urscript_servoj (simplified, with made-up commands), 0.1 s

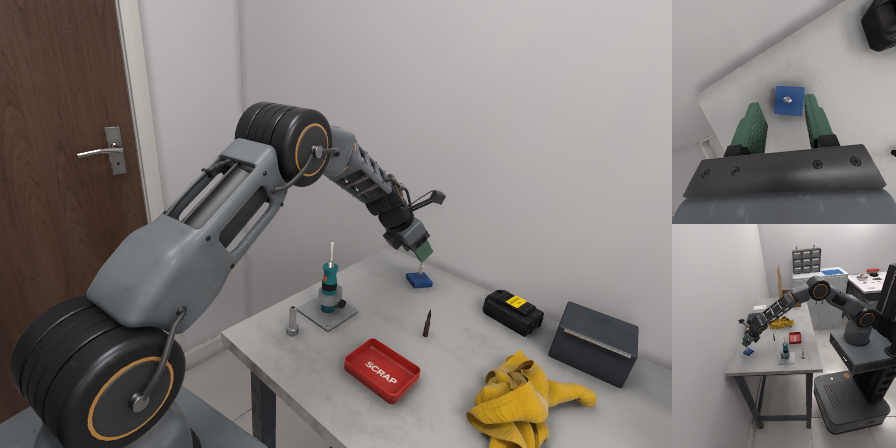R joints 2 48 74 -40 28 59, 723 -85 920, 54 -32 -77, -52 -86 0, 45. Torso joints 466. Base. Camera -60 -319 1317, 79 47 -40, 53 -84 7
servoj([0.0429, 0.8391, 1.2876, -0.6896, 0.4921, 1.0285])
rq_move(132)
set_torso([0.466])
set_base([0.000, 0.000, 0.0000])

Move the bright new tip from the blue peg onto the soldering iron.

servoj([0.0467, 0.8522, 1.2768, -0.6896, 0.4883, 1.0261])
rq_move(184)
set_base([0.000, 0.000, -0.0003])
